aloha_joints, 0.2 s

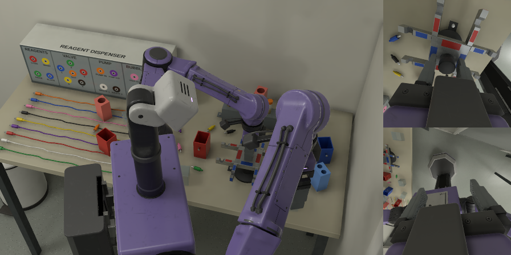R joints 164 30 66 87 32 -148 116, 333 -131 560, 0 0 -100, 0 -100 0, 94. L joints 121 85 50 126 -64 -98 50, 392 341 113, 0 1 -100, -35 -94 -1, 45. Torso joints 749. Base. Camera 47 -741 1414, 10 68 -72, 99 -16 -2
[2.111, 1.480, 0.878, 2.203, -1.110, -1.706, 0.872, 0.48, 2.869, 0.531, 1.159, 1.514, 0.550, -2.581, 2.016, 1.00, 0.749, 0.000, 0.000, 0.000]

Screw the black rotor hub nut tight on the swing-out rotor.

[2.135, 1.474, 0.854, 2.200, -1.104, -1.705, 1.542, 0.48, 2.870, 0.530, 1.158, 1.513, 0.552, -2.582, 2.016, 1.00, 0.749, 0.000, 0.000, 0.000]
